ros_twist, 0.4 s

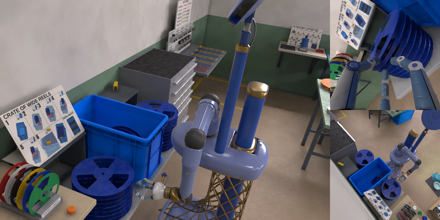R 280 351 202, 98 0 -19, -19 0 -98, 29, tips 0 -23 147, 20 12 146, -20 11 147. Base. Camera -183 1425 1293, 29 -83 -47, -92 -37 10

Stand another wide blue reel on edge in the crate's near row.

twist: {linear: {x: 0.015, y: -0.001, z: -0.005}, angular: {x: 0.00, y: 0.00, z: 0.00}}
gripper: {position: 0.029}
thumb: {thumb_x: 0.000, thumb_y: 0.000, thumb_z: 0.000}
index: {index_x: 0.000, index_y: 0.000, index_z: 0.000}
middle: {middle_x: 0.000, middle_y: 0.000, middle_z: 0.000}
cmd_vel: {linear: {x: 0.000, y: 0.000}, angular: {z: 0.000}}
